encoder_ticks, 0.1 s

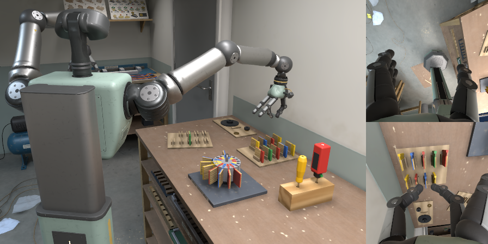R joints -47 136 -16 46 -49 72 -31, 477 -738 218, -3 7 -100, -50 86 8, 15, tips 0 -17 145, 23 103 129, 0 16 147, -23 103 129. L joints 143 15 -142 68 -84 58 -148, 602 240 380, 1 0 -100, 0 -100 0, 126, tips 0 76 145, 23 -74 147, 0 -74 147, -23 -74 147. Torso joints 731. Base. Camera -890 -481 678, 93 12 -35, 13 -99 -1
1513,3594,1869,2569,1494,2871,1699,15,0,-17,145,23,103,129,0,16,147,-23,103,129,3670,2223,427,2823,1095,2703,361,126,0,76,145,23,-74,147,0,-74,147,-23,-74,147,731,0,0,2048

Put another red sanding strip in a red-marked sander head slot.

1514,3595,1870,2572,1492,2869,1701,16,0,-18,145,23,103,128,0,16,147,-23,103,128,3668,2222,423,2821,1096,2706,358,126,0,76,145,23,-74,147,0,-74,147,-23,-74,147,731,-5,-7,2050
